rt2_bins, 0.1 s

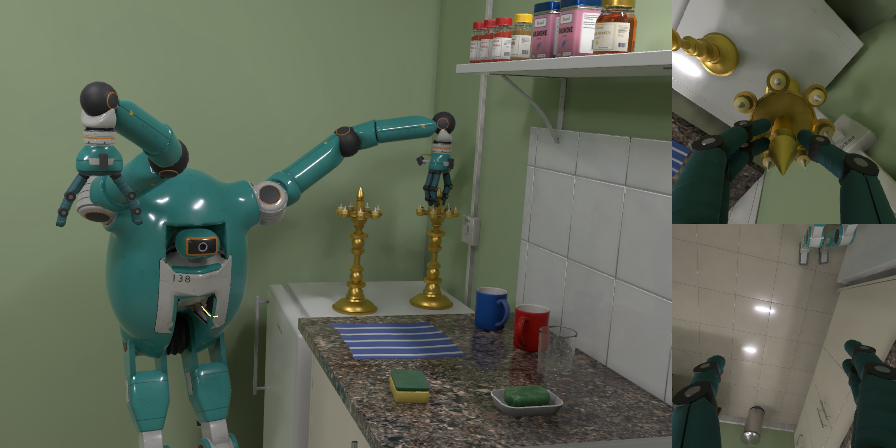R 510 -321 367, 0 0 -100, 0 100 0, 126, tips 0 -75 146, 12 74 147, -12 74 147. L 163 750 326, 0 0 -100, -37 93 0, 29, tips 0 23 145, 12 -22 146, -12 -22 146. Base. Camera 2082 -619 633, -87 46 -17, 46 89 4

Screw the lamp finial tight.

0 128 128 128 128 128 128 0 128 128 128 128 128 128 128 128 128 128 128 128 128 128 168 197 128 128 128 128 128 128 128 128 128 128 128 128
